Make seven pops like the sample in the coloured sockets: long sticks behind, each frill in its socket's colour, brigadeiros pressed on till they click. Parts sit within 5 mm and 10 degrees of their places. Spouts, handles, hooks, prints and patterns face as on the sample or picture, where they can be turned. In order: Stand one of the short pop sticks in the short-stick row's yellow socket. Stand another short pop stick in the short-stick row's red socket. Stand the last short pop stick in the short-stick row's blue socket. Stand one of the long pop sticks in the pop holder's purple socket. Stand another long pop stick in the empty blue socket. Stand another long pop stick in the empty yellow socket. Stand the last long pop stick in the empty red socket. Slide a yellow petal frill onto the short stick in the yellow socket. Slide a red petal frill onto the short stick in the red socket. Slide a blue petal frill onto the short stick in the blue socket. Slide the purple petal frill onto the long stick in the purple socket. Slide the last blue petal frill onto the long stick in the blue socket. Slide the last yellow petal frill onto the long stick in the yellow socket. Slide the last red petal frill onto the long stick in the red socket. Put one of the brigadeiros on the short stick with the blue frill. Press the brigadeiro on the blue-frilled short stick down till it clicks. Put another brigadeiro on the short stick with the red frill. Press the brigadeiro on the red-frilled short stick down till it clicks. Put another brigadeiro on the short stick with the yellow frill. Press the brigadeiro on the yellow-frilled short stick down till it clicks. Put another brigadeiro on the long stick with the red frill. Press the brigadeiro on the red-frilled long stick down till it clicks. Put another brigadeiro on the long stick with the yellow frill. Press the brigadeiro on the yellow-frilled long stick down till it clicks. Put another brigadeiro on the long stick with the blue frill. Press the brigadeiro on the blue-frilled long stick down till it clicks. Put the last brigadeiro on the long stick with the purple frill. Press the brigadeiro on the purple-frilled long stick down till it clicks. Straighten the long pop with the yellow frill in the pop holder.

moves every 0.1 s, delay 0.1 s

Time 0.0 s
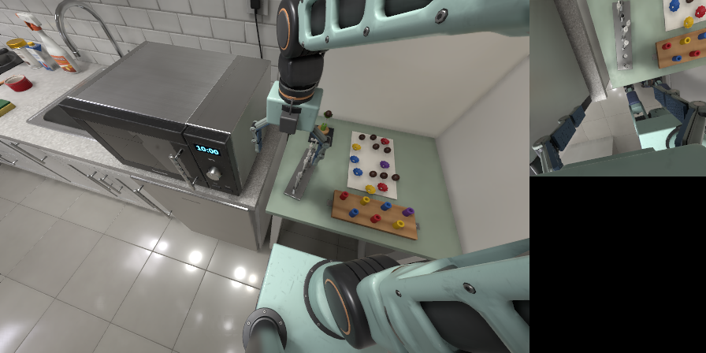C558 R509597329500600501595501470138e534497249

hold
R500497500
R500490500e500491500
R500482500e500482500
R500477500e500478500
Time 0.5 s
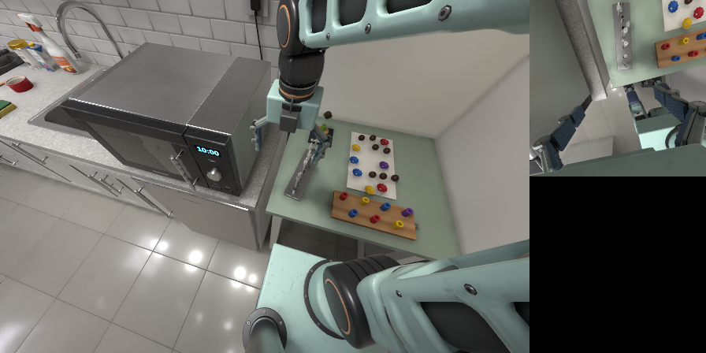C558 R509596329500600501595501470138e534498249

R500477500e500479499
R500479500e500479500
R500486500e500480502
R500495500e500489502
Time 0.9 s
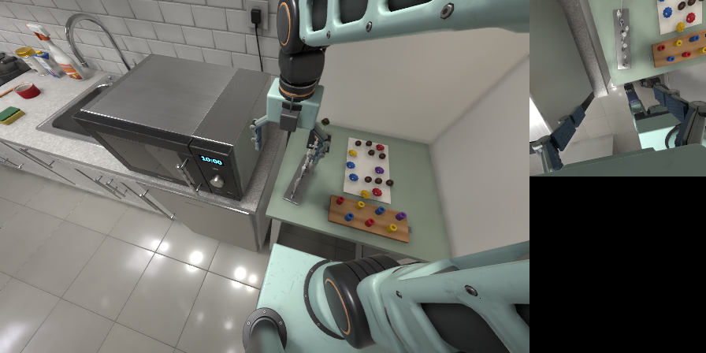C558 R509596329500600501595501470138e534498249

hold
hold
hold
hold
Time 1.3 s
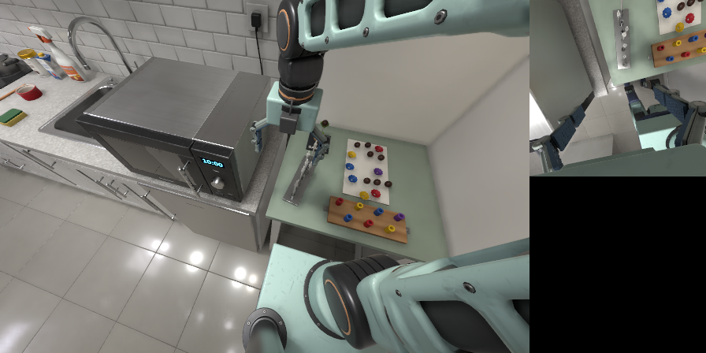C558 R509597329500600501595500470138e534497250

R503503502500500500460
R507508505500500500460
R513517511500500500460
R518524516500500500460
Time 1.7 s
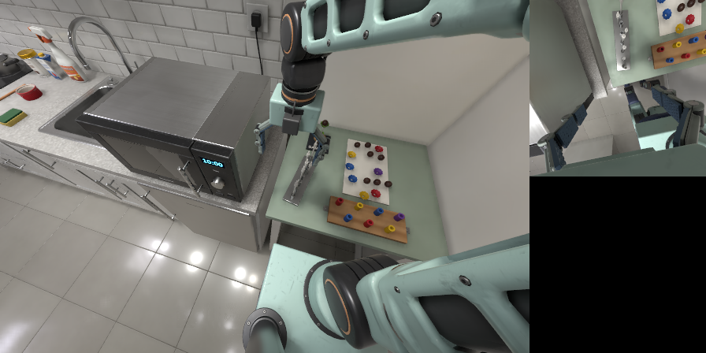C558 R511600330500600501595501470127e534497251

R522530520500500500460
R524533521500500500460
R524535520500500500460
R522536519500500500460
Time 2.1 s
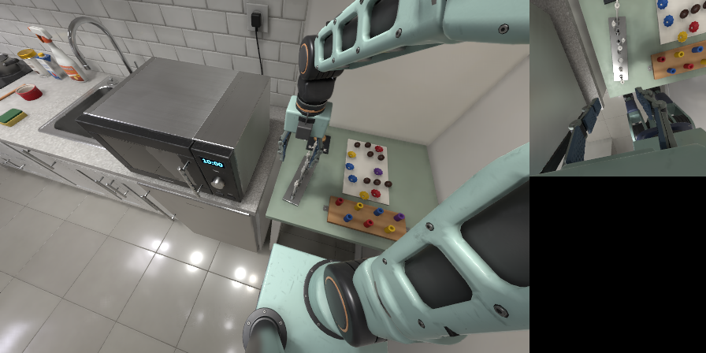C558 R521613339499600500595500470070e533498263

R516536514500500499463
R511533509
R506525504
R502515501501500500500
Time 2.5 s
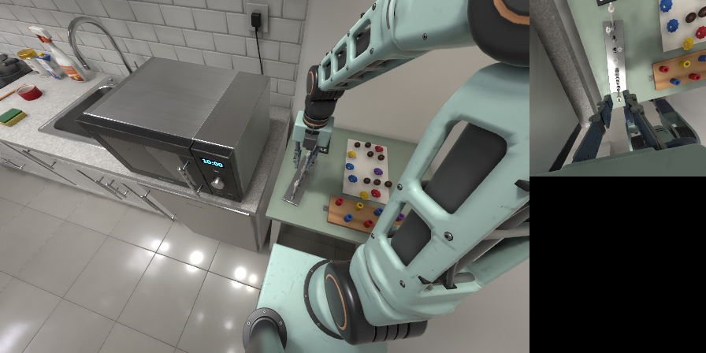C558 R528629344500600499595499470026e532501277

R500507500
hold
hold
R500499500
hold
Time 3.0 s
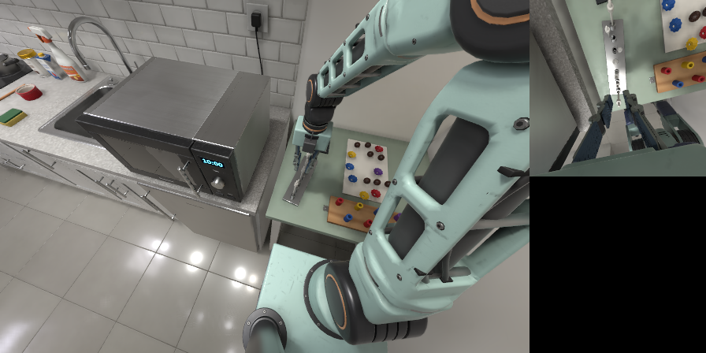C558 R528631345500600500595500470026e532502280

hold
R500505500
R500511500
R500520500
R500527500
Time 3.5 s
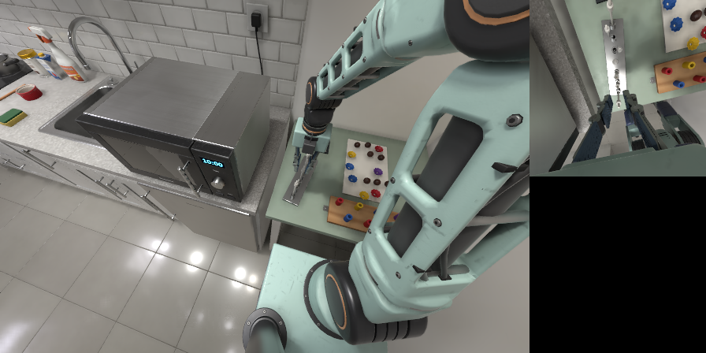C558 R528635345500600500595500470026e532504283

R500533500
R500535501
R500533500
R500530500
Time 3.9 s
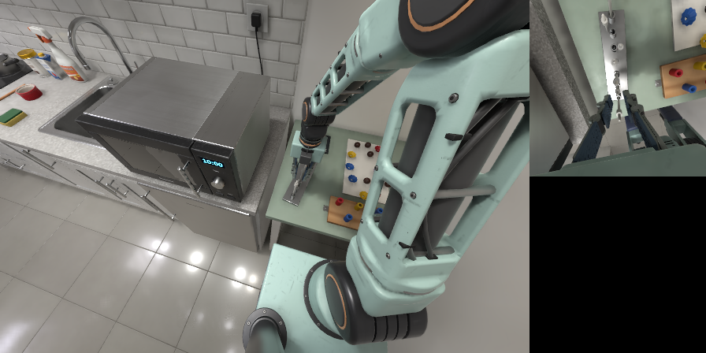C558 R528647345500600499595500470026e531508292

R500522500
R500513500
R500507499
hold
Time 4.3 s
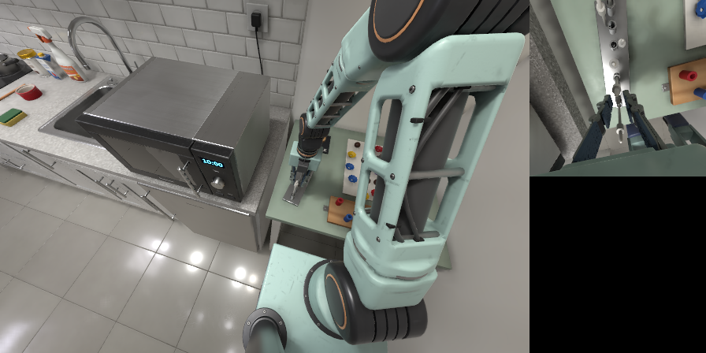C558 R528657345500600500595500470026e531512300

R500501500
hold
R500500500500500500483
hold
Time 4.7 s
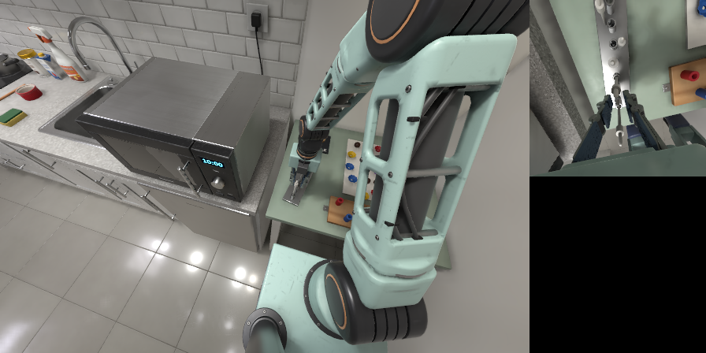C558 R528658345500600500595500470025e531513300

hold
hold
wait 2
R500497501500500500496
R500491500
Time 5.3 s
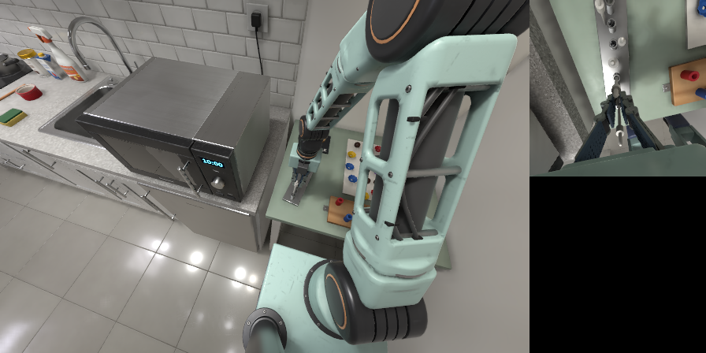C558 R528658345500600500595500470012e531513300

R500481500
R500469500
R503461499
R507457497500500500500
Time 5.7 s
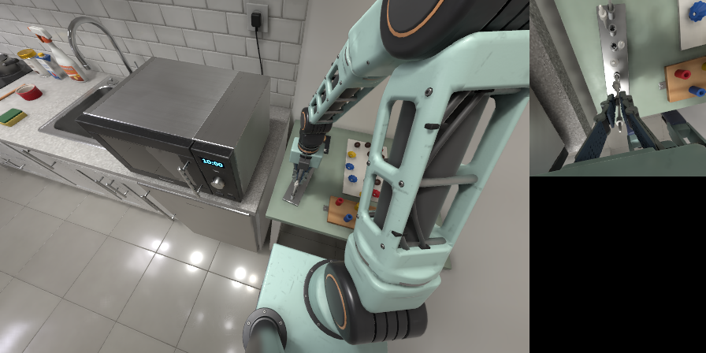C558 R528650345500600500595500470012e531509294

R518465491
R532481483
R543495478
R546502477
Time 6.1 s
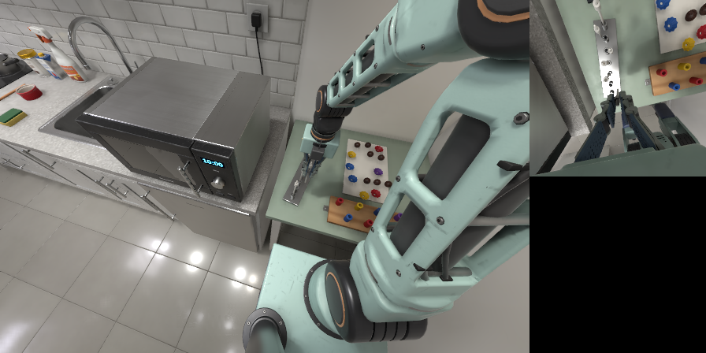C558 R536635341500600501595500470012e535502280

R545505476
R545506476
R544506477
R544507477
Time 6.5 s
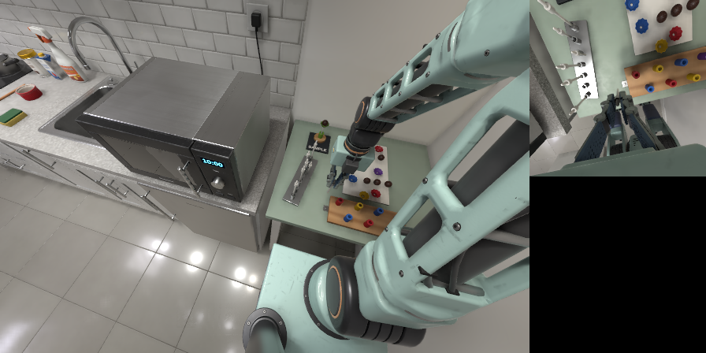C558 R556637330500600500595501470012e540501275

R545508477500500500500
R545509477
R545509477
R544508478
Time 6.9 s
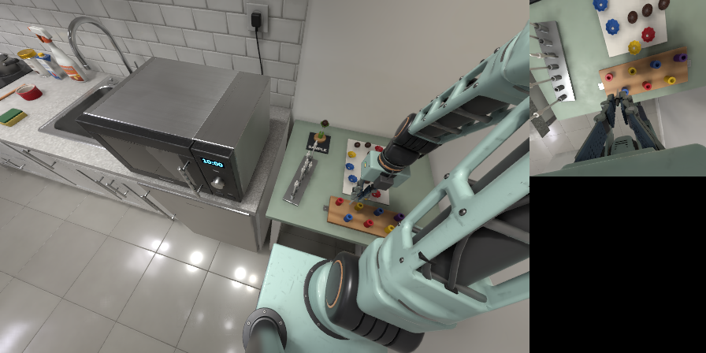C558 R576641320499600501595501470012e546501274

R545508477
R545508477
R543507478
R538507480
